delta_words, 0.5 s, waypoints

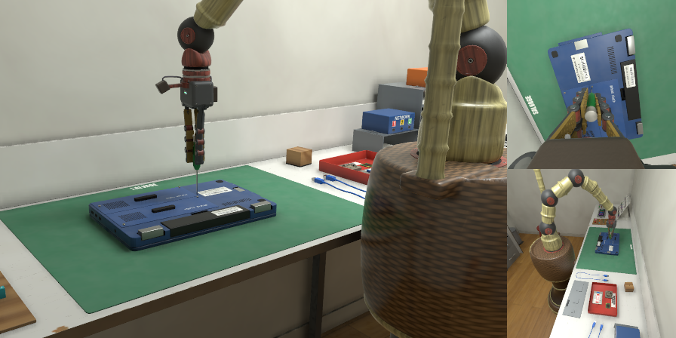R -127 311 1225, 0 100 0, 44 0 -90, 13. Base. Camera 448, 1 27 96, 100 -2 0

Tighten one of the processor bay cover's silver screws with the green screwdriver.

R left 1 ccw 68 close 12 B500500500
